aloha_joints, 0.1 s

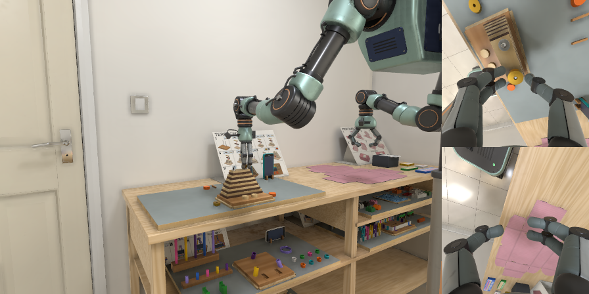R joints 4 -2 111 -2 -115 -31, 422 -229 192, 0 0 -100, 87 50 0, 35, tips 0 -26 130, 12 26 131, -12 25 131. L joints 4 29 96 29 -100 168, 438 392 153, 0 0 -100, 97 -26 0, 31, tips 0 24 146, 12 -24 147, -12 -24 147. Torso joints 870. Base. Camera -496 835 326, 93 -34 -10, -34 -94 -2
[0.074, 0.504, 1.677, 0.506, -1.738, 2.934, 0.25, 0.000, 0.024, 0.146, 0.012, -0.024, 0.147, -0.012, -0.024, 0.147, 0.066, -0.034, 1.938, -0.038, -2.003, -0.533, 0.27, 0.000, -0.026, 0.130, 0.012, 0.026, 0.131, -0.012, 0.025, 0.131, 0.870, 0.000, 0.000, 0.000]

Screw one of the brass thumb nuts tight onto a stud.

[0.075, 0.503, 1.677, 0.506, -1.739, 2.929, 0.19, 0.000, 0.019, 0.146, 0.012, -0.018, 0.147, -0.012, -0.019, 0.147, 0.066, -0.034, 1.938, -0.038, -2.003, -0.533, 0.27, 0.000, -0.026, 0.130, 0.012, 0.025, 0.131, -0.012, 0.025, 0.131, 0.870, 0.000, 0.000, 0.000]
